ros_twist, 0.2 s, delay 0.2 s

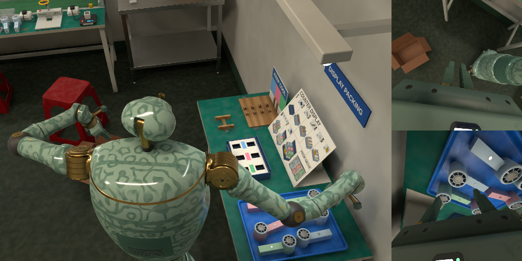R 212 -683 129, 19 24 -95, -86 50 -5, 76. L 454 316 214, 22 -37 -90, -87 -50 0, 14. Base. Camera -739 -244 1489, 70 8 -71, 9 -100 -2

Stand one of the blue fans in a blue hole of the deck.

right_twist: {linear: {x: -0.003, y: -0.004, z: -0.045}, angular: {x: 0.02, y: 0.02, z: -0.08}}
right_gripper: {position: 0.076}
left_twist: {linear: {x: 0.000, y: 0.000, z: 0.000}, angular: {x: 0.00, y: 0.00, z: 0.00}}
left_gripper: {position: 0.014}
cmd_vel: {linear: {x: 0.000, y: 0.000}, angular: {z: 0.00}}
